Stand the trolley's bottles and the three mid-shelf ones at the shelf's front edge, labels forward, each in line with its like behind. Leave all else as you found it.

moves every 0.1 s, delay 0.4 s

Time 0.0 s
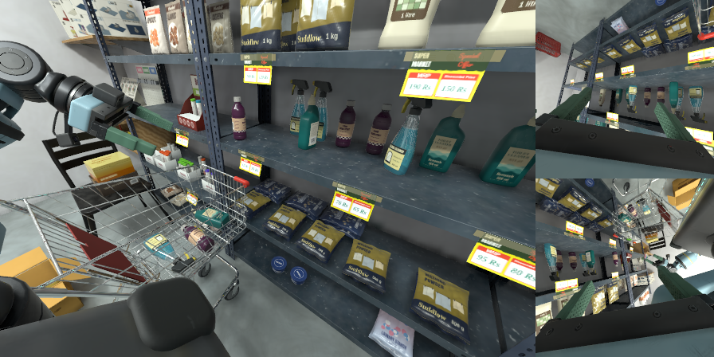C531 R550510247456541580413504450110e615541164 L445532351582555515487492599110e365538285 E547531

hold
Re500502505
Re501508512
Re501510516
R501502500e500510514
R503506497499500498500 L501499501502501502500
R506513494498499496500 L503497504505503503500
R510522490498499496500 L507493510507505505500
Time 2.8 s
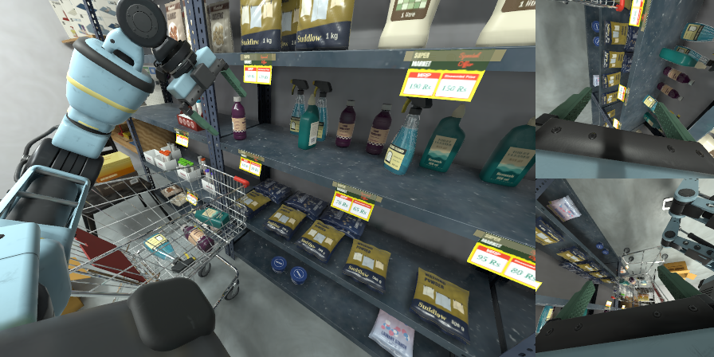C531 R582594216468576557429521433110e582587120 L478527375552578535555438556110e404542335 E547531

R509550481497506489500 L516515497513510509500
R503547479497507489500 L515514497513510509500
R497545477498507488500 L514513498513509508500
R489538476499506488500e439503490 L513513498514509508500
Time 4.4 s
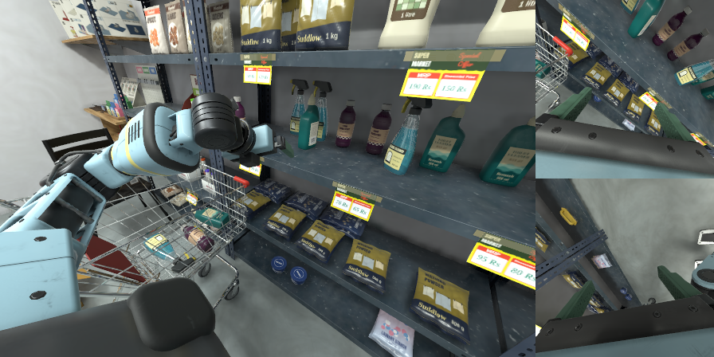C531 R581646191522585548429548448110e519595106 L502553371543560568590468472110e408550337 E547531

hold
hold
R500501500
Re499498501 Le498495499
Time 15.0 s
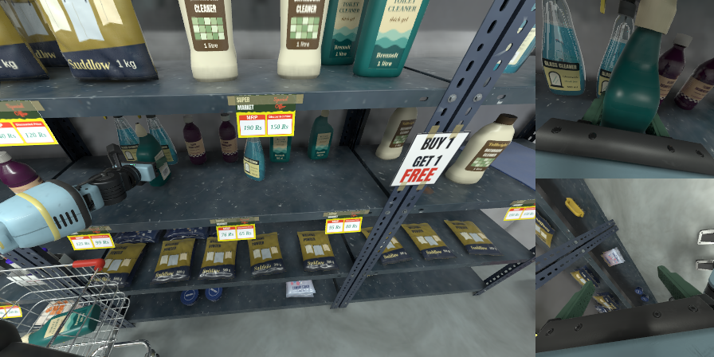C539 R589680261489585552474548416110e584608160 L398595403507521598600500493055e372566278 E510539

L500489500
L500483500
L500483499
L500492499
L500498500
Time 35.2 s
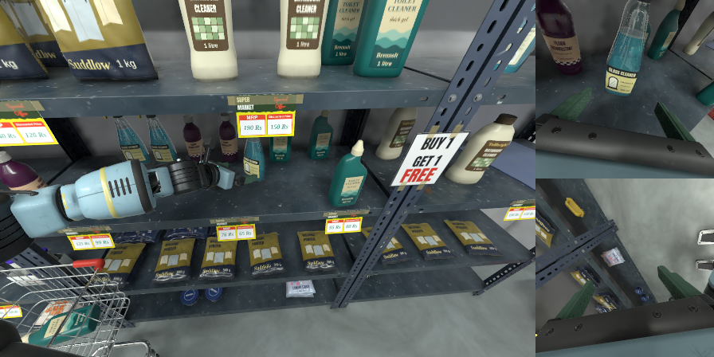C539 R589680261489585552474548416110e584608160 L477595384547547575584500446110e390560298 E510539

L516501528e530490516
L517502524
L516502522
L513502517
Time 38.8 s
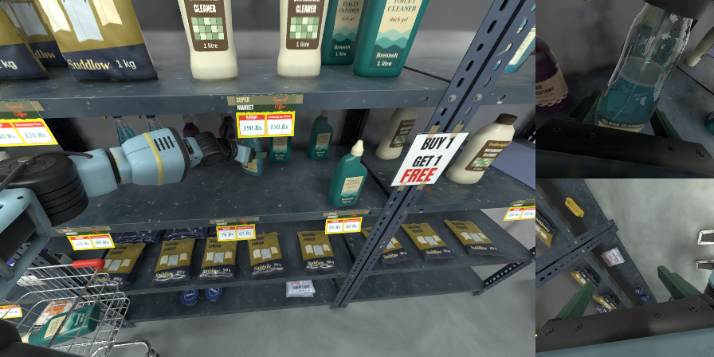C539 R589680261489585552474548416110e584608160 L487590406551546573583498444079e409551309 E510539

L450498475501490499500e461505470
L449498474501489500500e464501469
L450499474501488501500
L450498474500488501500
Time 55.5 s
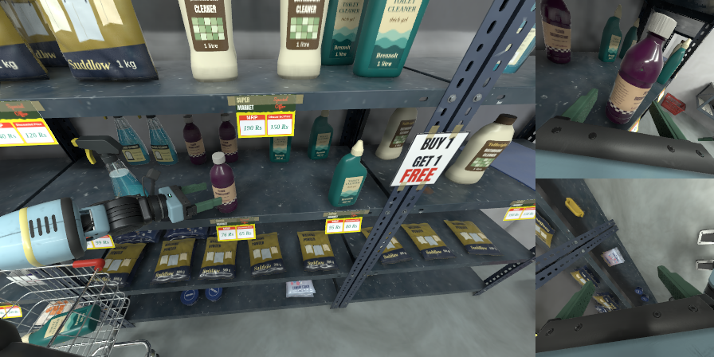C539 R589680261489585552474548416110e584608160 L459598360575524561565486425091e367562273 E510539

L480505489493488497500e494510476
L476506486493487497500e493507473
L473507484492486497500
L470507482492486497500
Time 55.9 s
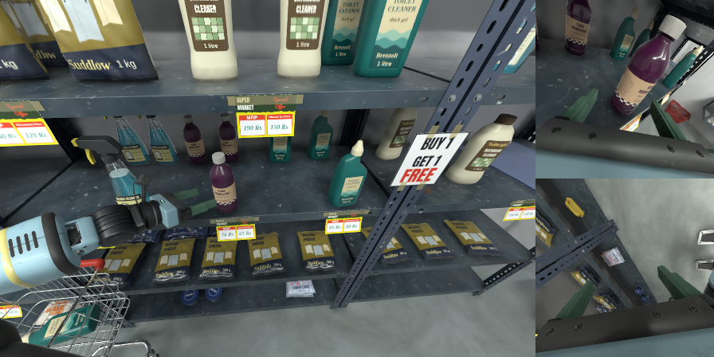C539 R589680261489585552474548416110e584608160 L453600357567527569574479436091e365571264 E510539

L469508481492486497500
L469509480492487497500
L468509479492487497500
L464510476491485498500e498503460
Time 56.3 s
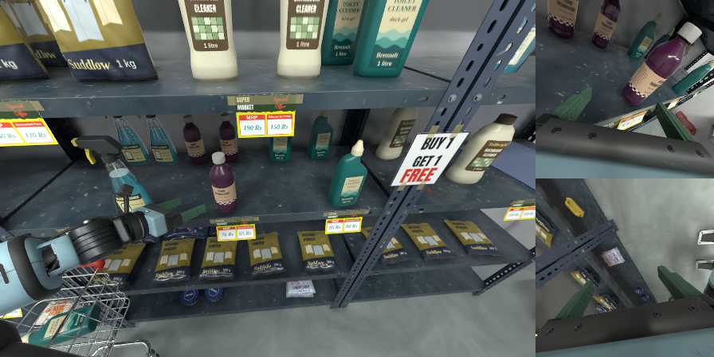C539 R589680261489585552474548416110e584608160 L443602351555532577583470454110e361574252 E510539

L462511474491484498500
L462512472491484497500
L462512472490484497500
L463511473490485497500
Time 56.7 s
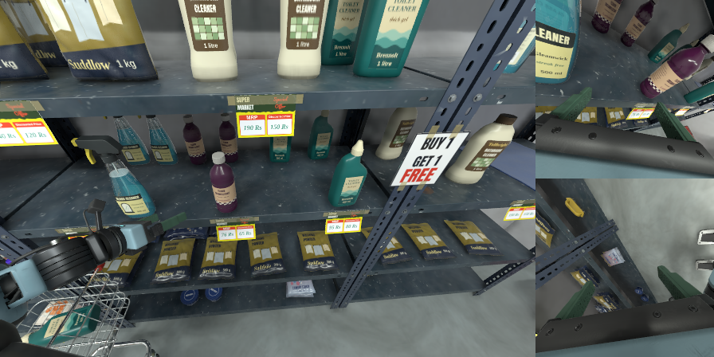C539 R589680261489585552474548416110e584608160 L430605342541540582589462475110e358573238 E510539

L465511473490485497500
L466511473490484497500
L467511472490484497500e508497470
L467511472490484497500
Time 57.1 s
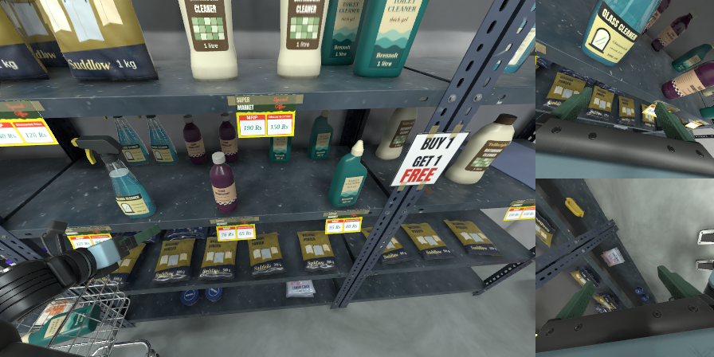C539 R589680261489585552474548416110e584608160 L413610330523550584590456502110e359574220 E510539

L468511472490485497500
L469511471490485496500
L469511470491485496500
L468512469491484496500e510493476
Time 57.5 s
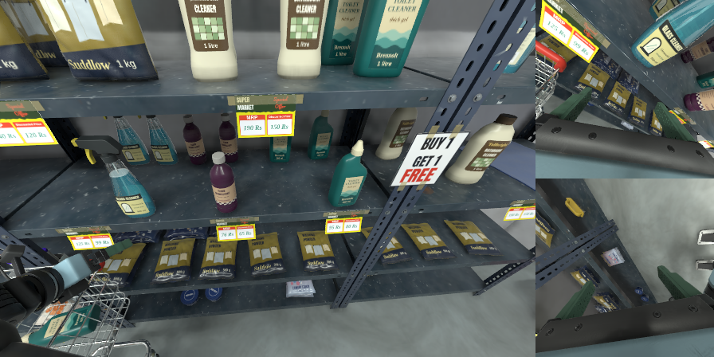C539 R589680261489585552474548416110e584608160 L398614318506561579584455529110e363573205 E510539

L467512468491484496500e509490478
L467511466491484496500
L466511464491484496500e516499475
L465511462492484496500e521505474
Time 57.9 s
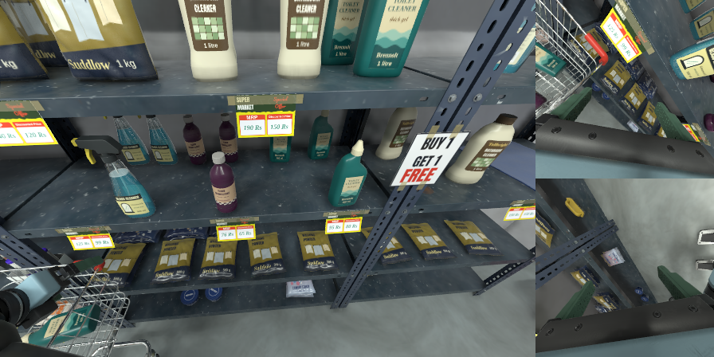C539 R589680261489585552474548416110e584608160 L385619306493572569573456553110e367571194 E510539

L465511461493484496500e524510476
L466511461493484496500e522509480
L470510464493484496500
L479507473494486496500
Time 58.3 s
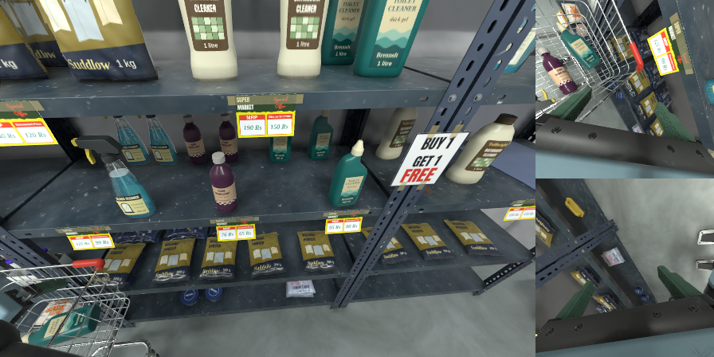C539 R589680261489585552474548416110e584608160 L370624291483581556554460574110e372568183 E510539

L487505482494489497500
L493502491495492498500
L497501496497494499500
hold
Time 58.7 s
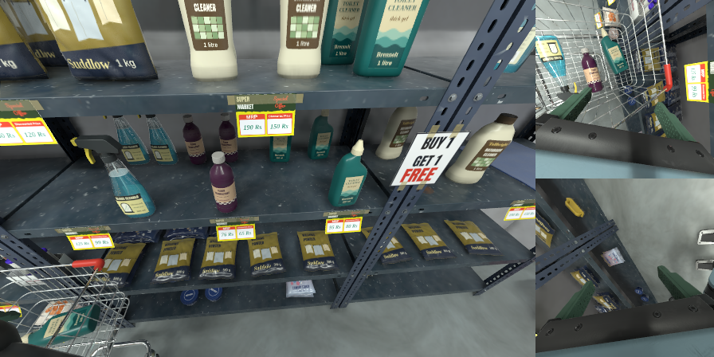C539 R589680261489585552474548416110e584608160 L356628274477587543533466588110e381570175 E510539

hold
hold
hold
hold
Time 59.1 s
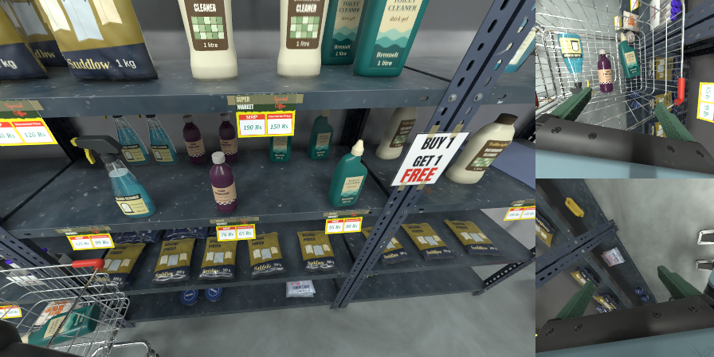C539 R589680260489585552474548416110e584608160 L352629269475591534519471594110e380570175 E510539

L500501501
hold
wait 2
B501502500
B505507500
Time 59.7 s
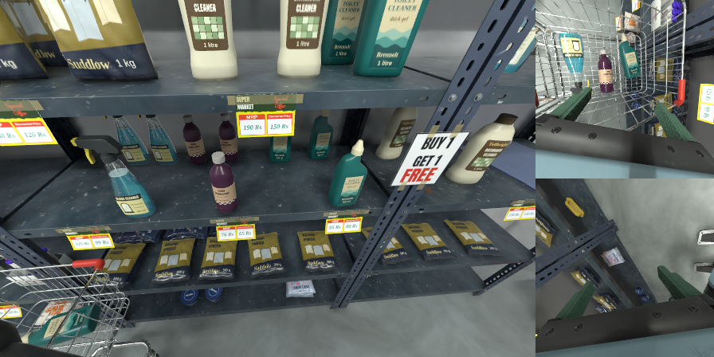C539 R589680261489585552474548416110e584608160 L353630269475591533519471594110e380571175 E510539

B511515499
B517522499
B521528499
B524531499
B525533499
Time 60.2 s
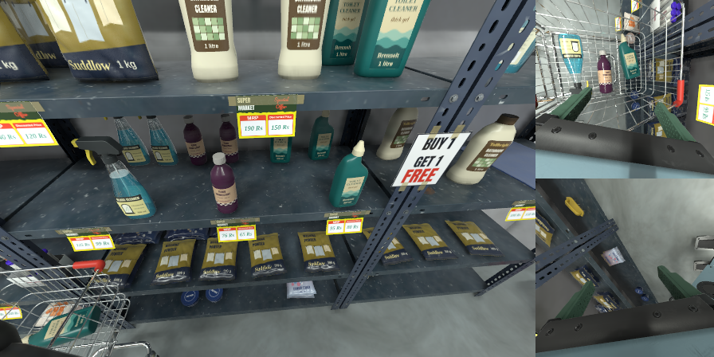C539 R589680261489585552474548416110e584608160 L352629269474591533519471594110e380571175 E510539

B525532499
B523531499
B520527499
B516521499
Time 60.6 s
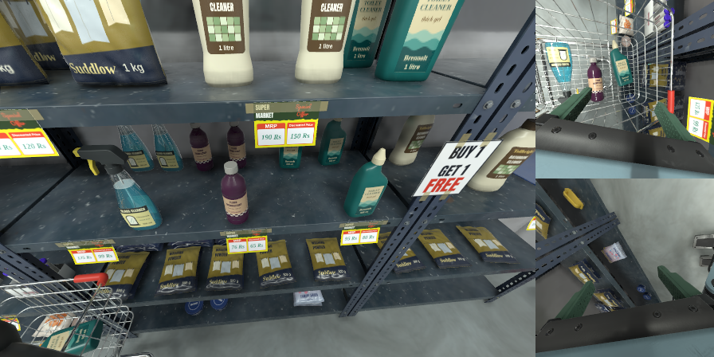C539 R589680261489585552474548416110e586608158 L352630269475591533519471594110e382571173 E510539

B511514499
B505507499
hold
L501499498500500500500
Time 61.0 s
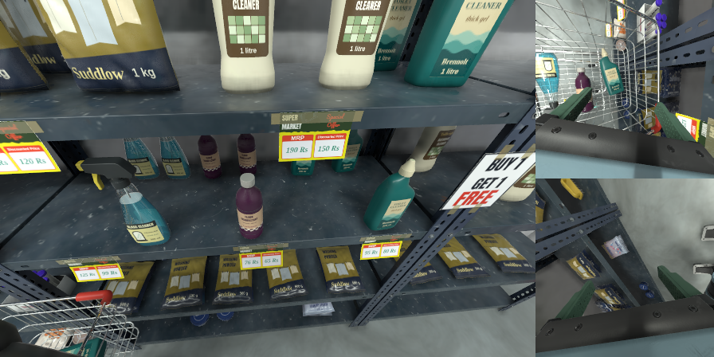C539 R589679260489585552474548416110e586608158 L353630269475591533519471594110e382571173 E510539

hold
hold
hold
hold
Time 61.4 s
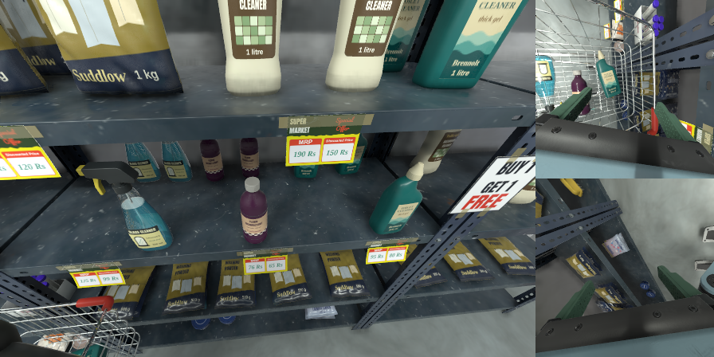C539 R589680261489585552474548416110e584608160 L353630269475591533519471594110e380571175 E510539

hold
L500502500499498500500
L500505501498496499500
L500513502497492498500
L500522504496489498500
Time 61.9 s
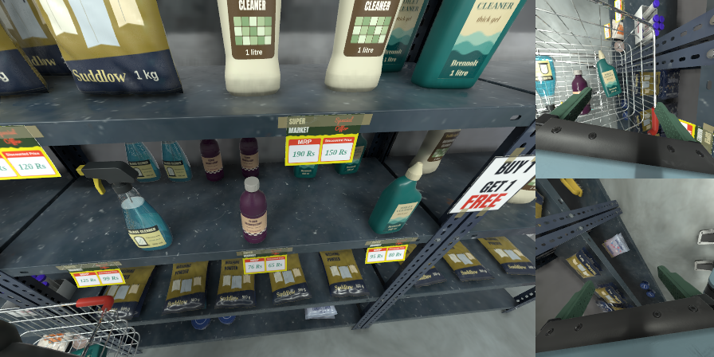C539 R589680261489585552474548416110e584608160 L353630269475591533519471594110e380571175 E510539

L500533507495487498500
L500541509494486496500
L499541509492486495500
L499536508491486495500e489518532
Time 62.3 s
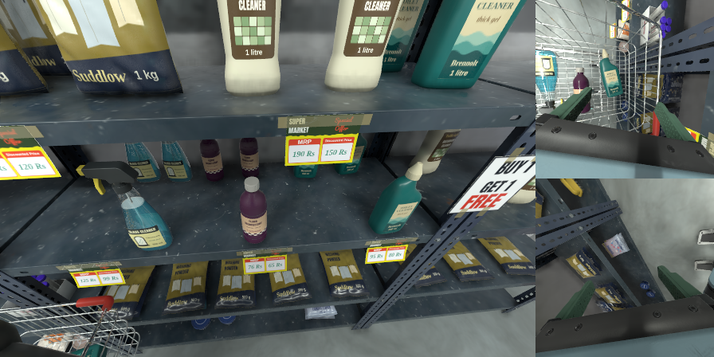C539 R589680261489585552474548416110e584608160 L353634269474592528510474596110e379573177 E510539

L499532506492487495500e491515530
L499531505493488494500e495515527
L499531504493490495500e498515525
L499534504494492496500e500515523
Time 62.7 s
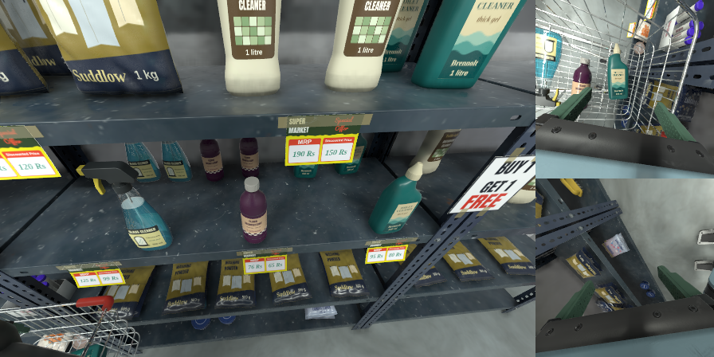C539 R589680260489585552474548416110e584608160 L352650273475596513489484598110e376583188 E510539

L499540502496495497500e504516519
L499543502498497498500e507517516
L500540501
L500533500
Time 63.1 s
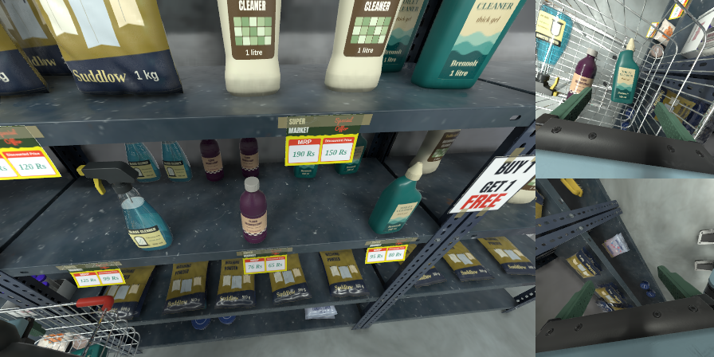C539 R589680261489585552474548416110e584608160 L352664275481598498471496596110e373590201 E510539

L500524500
L500517501
L500508500
L500502500
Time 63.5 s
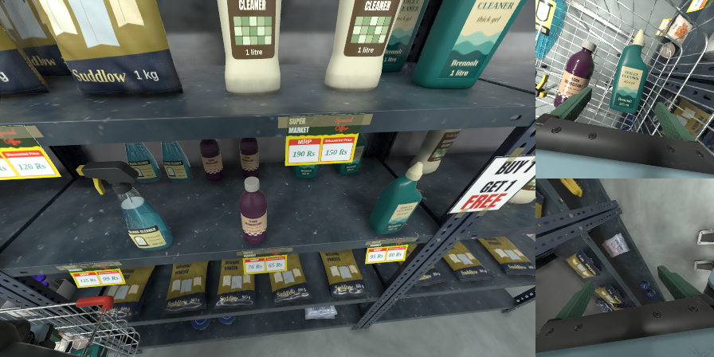C539 R589680260489585552474548416110e584608160 L351681276484598494468500595110e376597208 E510539

hold
hold
L498508501
L495516502
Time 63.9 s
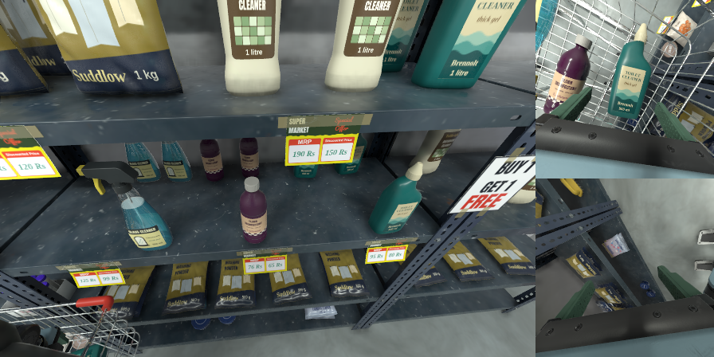C539 R589680260489585552474548416110e584608160 L351687276483598494468500595110e378600211 E510539

L492523504
L490526506
L491524505
L494520503
L496517501
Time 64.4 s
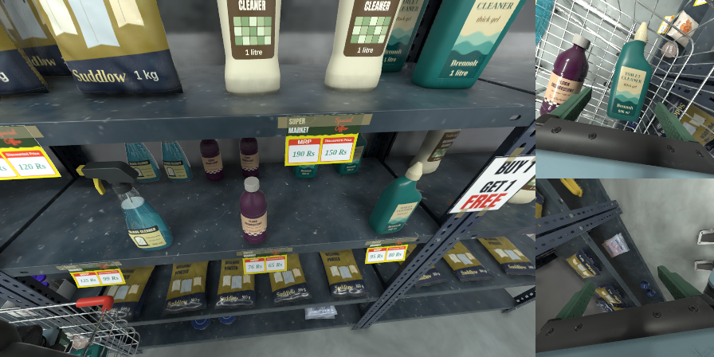C539 R589680261489585552474548416110e584608160 L350691276483598494468500595110e379602213 E510539

L497516500
L497516499
L497516499
L498516499
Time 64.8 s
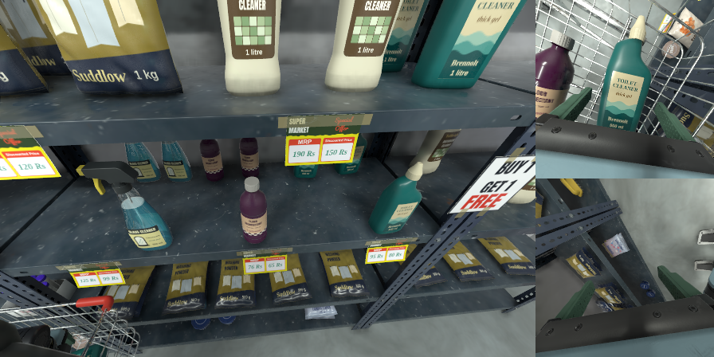C539 R589680260489585552474548416110e584608160 L347701278484599494468500595110e382606220 E510539

L498516499
L497515499
L497512500
L499506500
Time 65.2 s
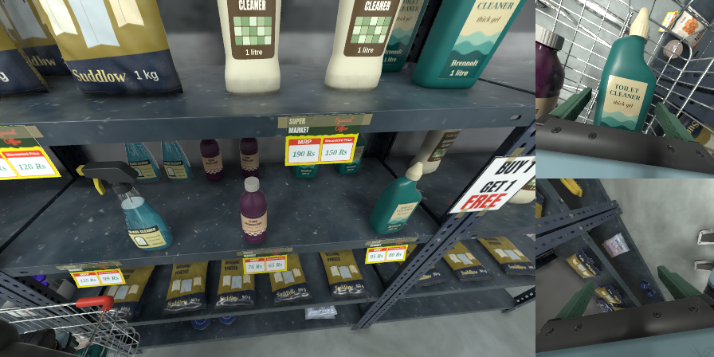C539 R589680261489585552474548416110e584608160 L346708278484599494468500595110e384609225 E510539

L500502500
hold
L500500500500500500460
L500500500500500500460
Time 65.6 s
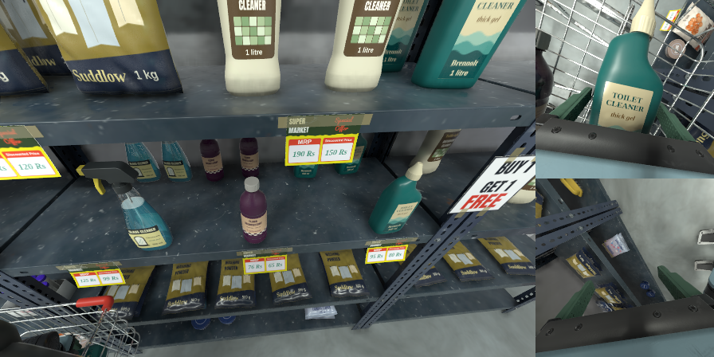C539 R589680261489585552474548416110e584608160 L345714277484599494468500595110e386611231 E510539

L500500500500500500462
hold
hold
hold
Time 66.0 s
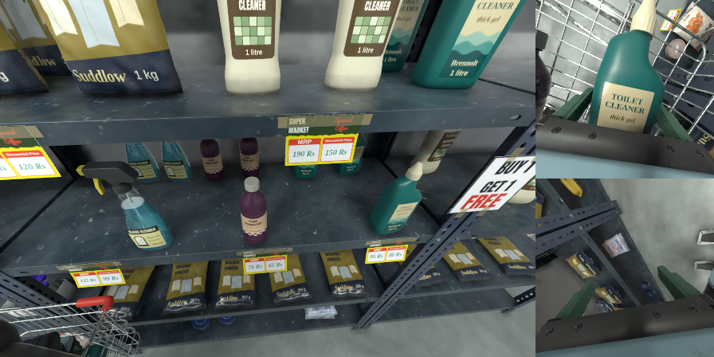C539 R589680261489585552474548416110e584608160 L345715277484599494468500595097e387611231 E510539

L500499500
L500494500
L501487500
L503477500
L504470499e486487476
L504466499
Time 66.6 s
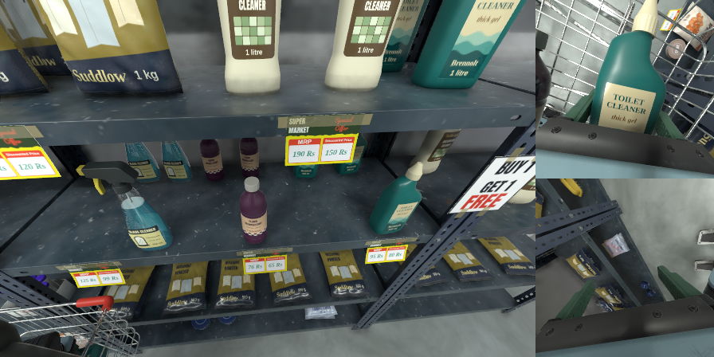C539 R589680260489585552474548416110e584608160 L345715277484599494468500595086e387611231 E510539

L505466499
L504472499
L503480499
L501489500
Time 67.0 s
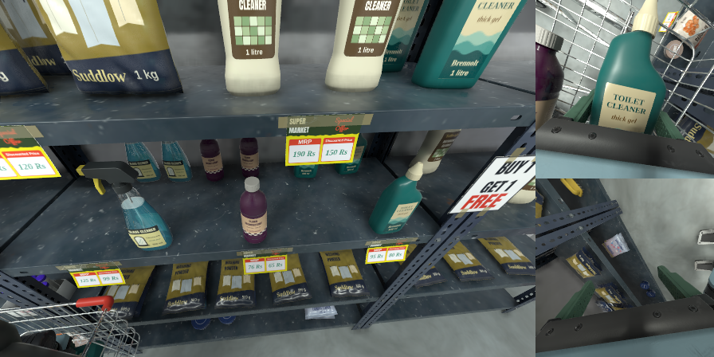C539 R589680260489585552474548416110e584608160 L346707277483598495468500595086e383608223 E510539

hold
hold
hold
L501491499
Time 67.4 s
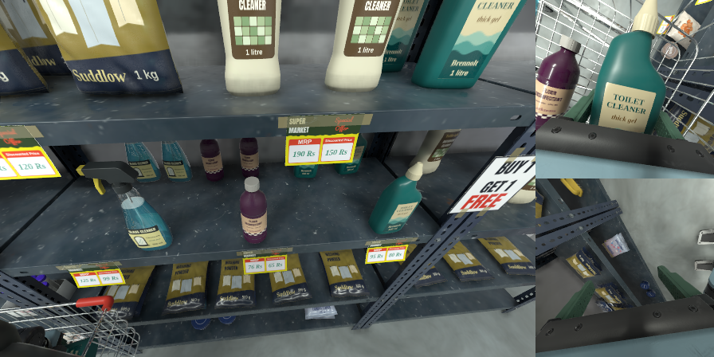C539 R589680260489585552474548416110e584608160 L347695277483598495468500595086e379603216 E510539

L501482497
L502472496
L504465495
L506456497
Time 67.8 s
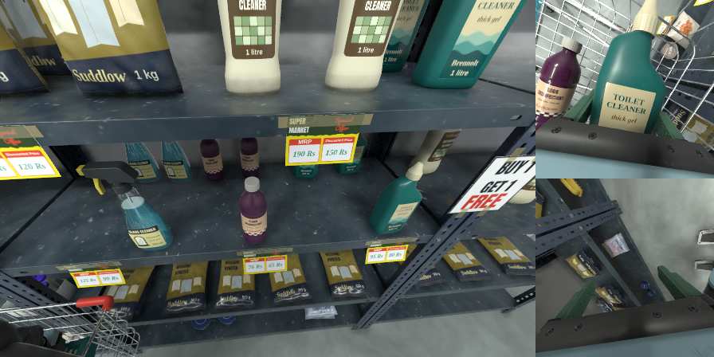C539 R589680260489585552474548416110e584608160 L347694277483598494468500595086e379603216 E510539

L508450498500501500500e488478483
L512447500e489478485
L516448502500502500500e491482489
L520449506500502501500e493486493
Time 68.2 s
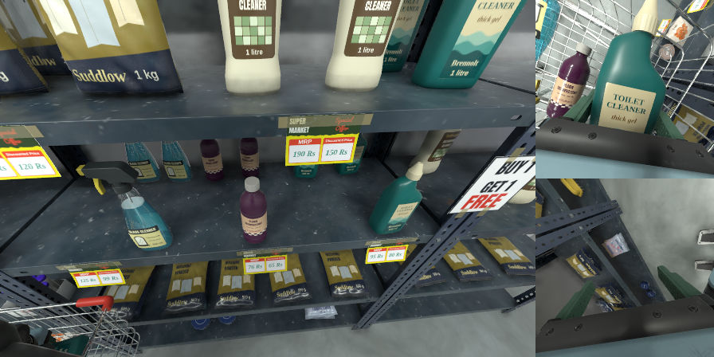C539 R589679260489585552474548416110e584608160 L349682275483598495468500595086e376598210 E510539

L524451509500502501500e494490498
L528454513501503502500e493492504
L533459515501505503500
L538466516502506504500
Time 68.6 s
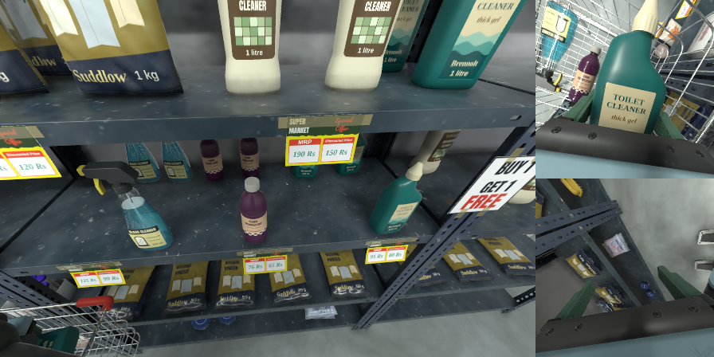C539 R589680260489585552474548416110e584607160 L354660275482598496470499595086e372589203 E510539

L542472518503507504500
L546482519503508505500
L548490519504510507500e492501533
L547498517506511509500e494502534
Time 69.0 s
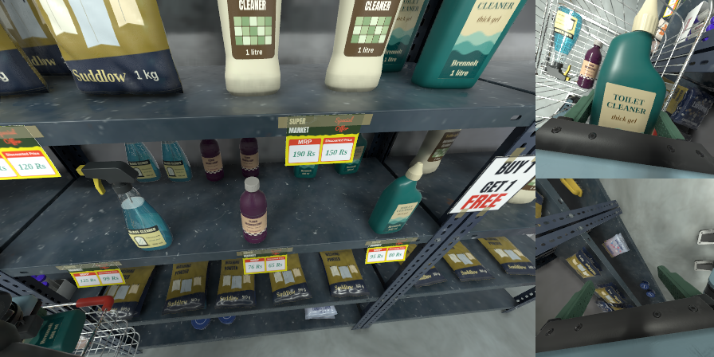C539 R589680260489585552474548416110e584608160 L367642281478597498476496597086e369586204 E510539

L546503515507512509500e498506534
L544506513508513509500
L541506512509513508500
L537504509509513508500
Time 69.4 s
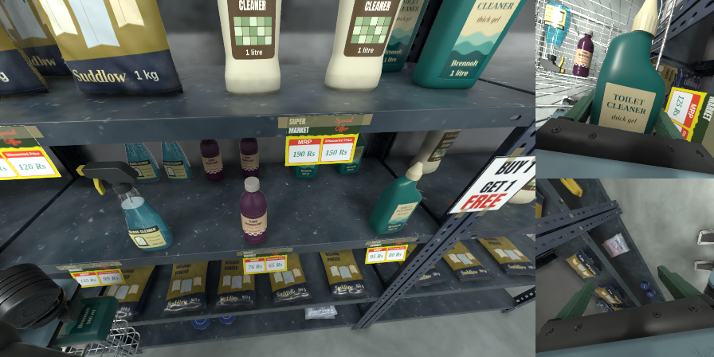C539 R589680261489585552474548416110e584608160 L386636289468594507489489599086e366587215 E510539

L534503508509513508500
L531501507510514508500
L530498506510514508500e512514509
L528495505510514508500e511512509
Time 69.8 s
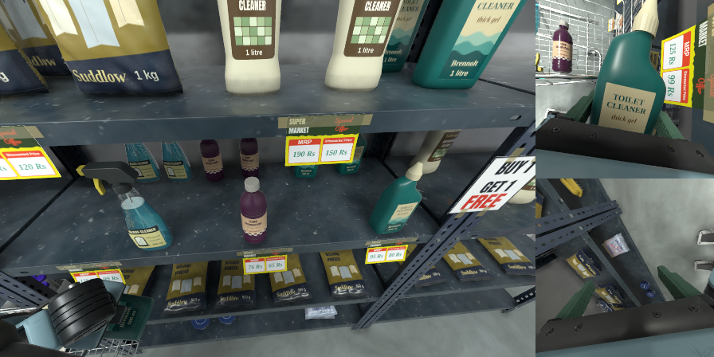C539 R589680261489585552474548416110e584608160 L404639294457587525510477597086e368592229 E510539

L527494506510513507500e511512507
L526493505509513507500e511511505
L527491505509514508500e511509505
L527489505509515508500e510508505
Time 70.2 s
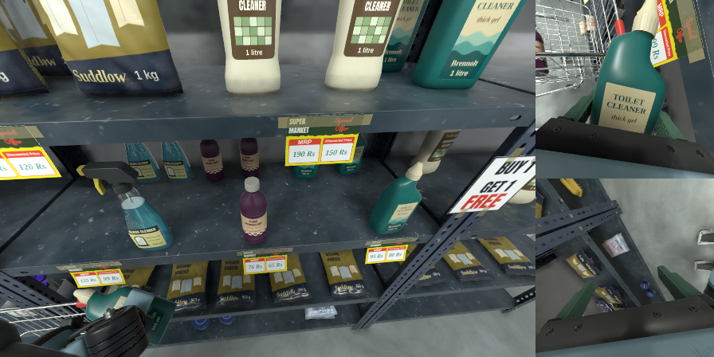C539 R589680261489585552474548416110e584608160 L417639297454576547533466588086e374599233 E510539

L527488504509514507500e509508506
L528487504509514507500
L529484505509515508500
L531483506508515508500
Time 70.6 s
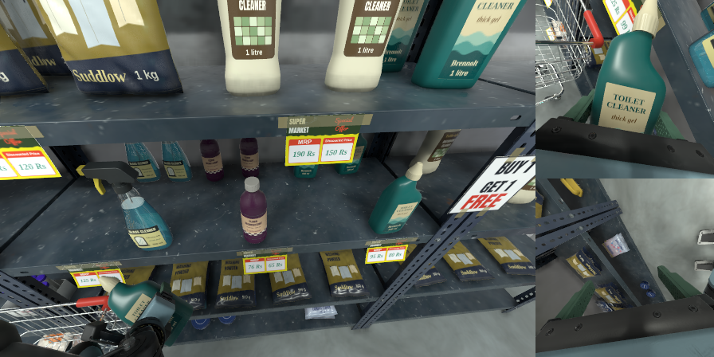C539 R589680261489585552474548416110e584608160 L428636300457563565555460574086e379604236 E510539

L532482506508514508500
L535479507508514509500e516510513
L538477507508514509500e519510517
L541473510508513509500e525512519
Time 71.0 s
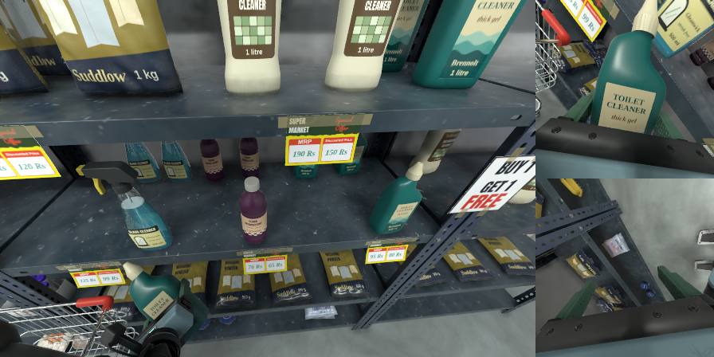C539 R589679260489585552474548416110e584608160 L440630302467549581574460554086e383608239 E510539

L544471511508512509500
L546469513508511509500e538518511
L546470513507509509500e542517510
L545470514507507508500e544512518
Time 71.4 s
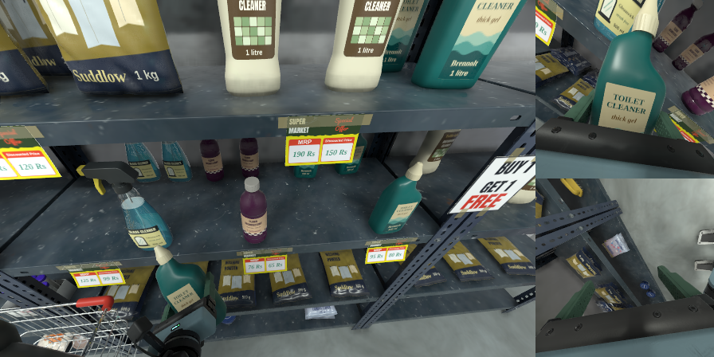C539 R589680261489585552474548416110e584608160 L456622305479535591588466533086e391612244 E510539

L546470515507506507500e545507524
L546472517506505507500e545504525
L545472517506504506500e546500525
L545474518507503506500e545496525
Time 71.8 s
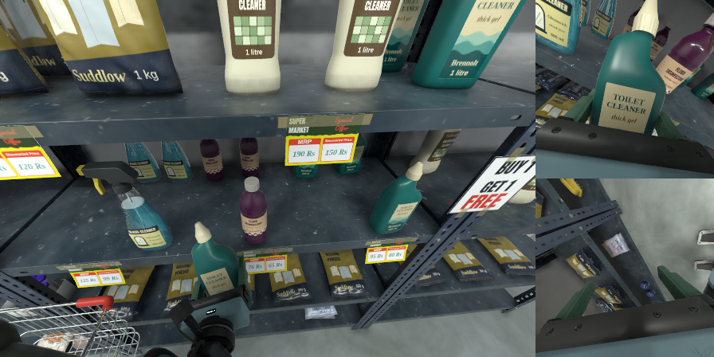C539 R589680261489585552474548416110e584608160 L476609311489523597596476517086e406619250 E510539

L546476520507502506500e545493524
L546479521507501505500e543490521
L546482523507501505500e542487520
L545488524507500505500e538486518
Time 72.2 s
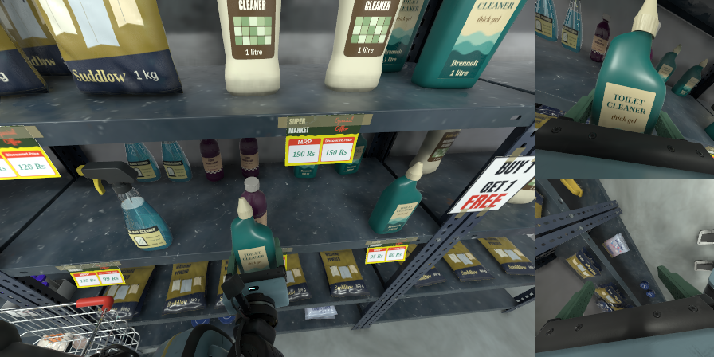C539 R589680260489585552474548416110e584608160 L495597318493513599598485509086e426621260 E510539

L544493525508500504500e536485516
L541498524508500504500e533485512
L536502523507499503500e529485509
L530506521505499503500e525484510
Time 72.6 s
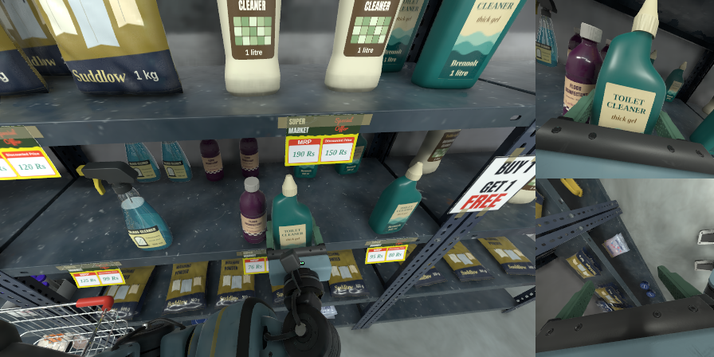C539 R589680260489585552474548416110e584608160 L515589327493501600600493507086e445617269 E510539

L525508518505500502500e521484510
L520510515504500501500e517488506
L515511512503499501500
L510511508502500501500
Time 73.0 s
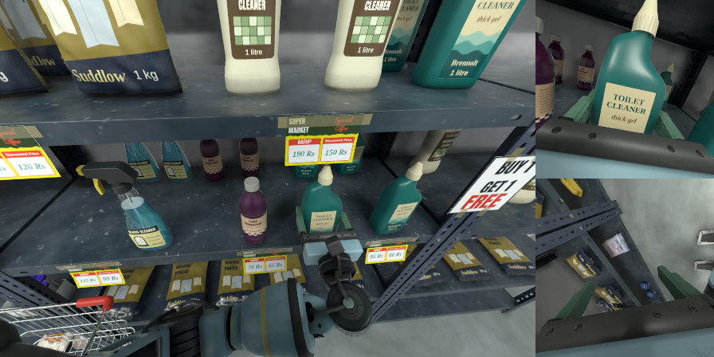C539 R589680260489585552474548416110e584608160 L532589338492490599600497508086e460610275 E510539

L505509505
L501506503
hold
hold
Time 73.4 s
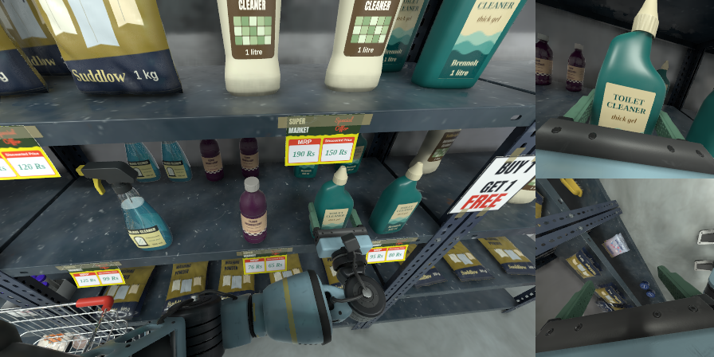C539 R589680260489585552474548416110e584608160 L540593344491483598600500509086e468605277 E510539

hold
L499502501
L498501501500499500524
hold
hold
